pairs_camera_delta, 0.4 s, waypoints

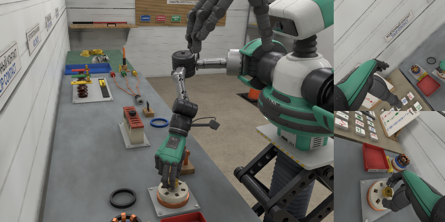R 21 210 842, -3 92 39, -40 34 -85, 41, tips 14 19 124, 24 75 125, 6 74 125, -10 40 66, -21 39 60. L 98 -104 424, -2 92 39, 99 -3 12, 96, tips 15 12 123, 21 -106 124, 4 -106 125, -13 -107 122, -28 -104 102. Base. Camera 591, 2 -92 -39

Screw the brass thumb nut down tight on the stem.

R: position x=-2 y=-1 z=-1 rotation rx=+0.9 ry=-32.7 rz=-14.0 grip=+1 thumb thumb_x=+0 thumb_y=+0 thumb_z=+0 index index_x=+0 index_y=-1 index_z=+0 middle middle_x=+0 middle_y=-1 middle_z=+0 ring ring_x=+0 ring_y=+0 ring_z=+0 little little_x=+0 little_y=+0 little_z=+0 | L: position x=+0 y=+0 z=+0 | base forward=+0 left=+0 turn_left=+0.0
